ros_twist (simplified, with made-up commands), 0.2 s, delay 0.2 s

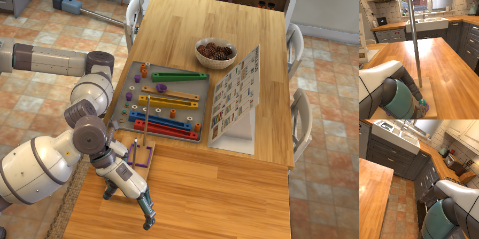R 777 -554 287, 0 0 -100, 87 -50 0, 119, tips 21 -14 152, 30 130 154, 6 130 155. L 702 -258 63, 5 -42 -91, -99 -12 0, 2, tips 21 -42 153, 24 -75 155, 9 -54 85. Base. Camera 816 -1384 1345, 6 75 -65, 99 3 12

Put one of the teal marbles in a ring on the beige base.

right_twist: {linear: {x: 0.000, y: 0.000, z: 0.000}, angular: {x: 0.00, y: 0.00, z: 0.00}}
right_gripper: {position: 0.119}
right_thumb: {thumb_x: 0.000, thumb_y: 0.000, thumb_z: 0.000}
right_index: {index_x: 0.000, index_y: 0.000, index_z: 0.000}
right_middle: {middle_x: 0.000, middle_y: 0.000, middle_z: 0.000}
left_twist: {linear: {x: 0.002, y: -0.003, z: -0.007}, angular: {x: 0.00, y: 0.00, z: 0.00}}
left_gripper: {position: 0.000}
left_thumb: {thumb_x: 0.000, thumb_y: 0.000, thumb_z: 0.000}
left_index: {index_x: 0.000, index_y: 0.000, index_z: 0.000}
left_middle: {middle_x: 0.000, middle_y: 0.000, middle_z: 0.000}
cmd_vel: {linear: {x: 0.000, y: 0.000}, angular: {z: 0.00}}
